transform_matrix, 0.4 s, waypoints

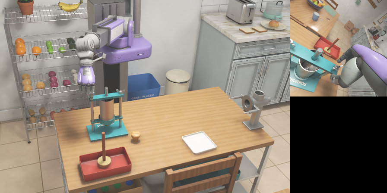R 620 -376 236, 0 -1 -100, 96 -28 0, 20, tips 15 20 122, 15 75 123, 6 36 87, -8 32 79, -18 32 71. Base. Camera 1796 -727 1039, -73 40 -55, 45 89 5
matrix: 0.277 0.961 0.000 0.620 0.961 -0.277 -0.005 -0.376 -0.005 0.002 -1.000 0.236; gripper: 0.020; thumb: 0.015 0.020 0.122; index: 0.015 0.075 0.123; middle: 0.006 0.036 0.087; ring: -0.008 0.032 0.079; little: -0.018 0.032 0.071
base: 0.000 0.000 0.000

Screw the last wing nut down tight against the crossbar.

matrix: 0.326 0.945 0.005 0.620 0.945 -0.326 0.001 -0.375 0.003 0.005 -1.000 0.237; gripper: 0.013; thumb: 0.015 0.027 0.122; index: 0.015 0.072 0.123; ring: -0.008 0.032 0.077; little: -0.018 0.033 0.071
